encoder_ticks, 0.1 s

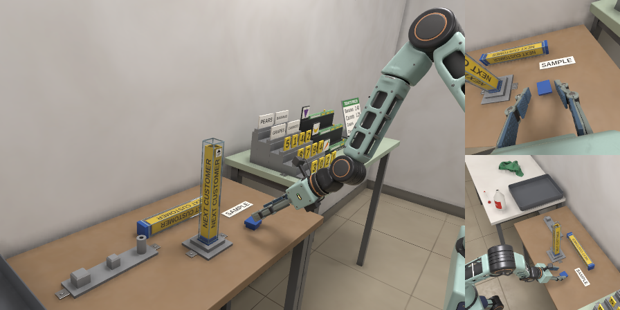R joints 41 44 31 135 1 -39 151, 560 -58 70, 75 3 -66, 4 -100 0, 61. Torso joints 301. Base. Camera 153 727 535, 53 -78 -32, -81 -58 7
2512,2543,2404,3580,2058,1607,3768,61,301,0,0,2048

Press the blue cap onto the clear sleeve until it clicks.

2512,2544,2404,3580,2059,1606,3767,61,302,0,0,2048
